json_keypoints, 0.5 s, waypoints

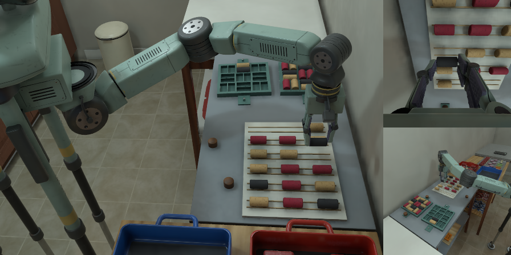R 800 -227 78, 0 0 -100, -93 36 0, 44. Base. Camera 372 -874 795, 12 74 -66, 96 -25 -11
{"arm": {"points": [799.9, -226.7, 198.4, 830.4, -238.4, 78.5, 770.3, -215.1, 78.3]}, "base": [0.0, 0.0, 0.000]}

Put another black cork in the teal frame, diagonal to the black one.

{"arm": {"points": [757.3, -45.3, 215.0, 785.3, -55.3, 94.9, 729.3, -34.7, 95.0]}, "base": [-0.1, 0.0, 0.000]}
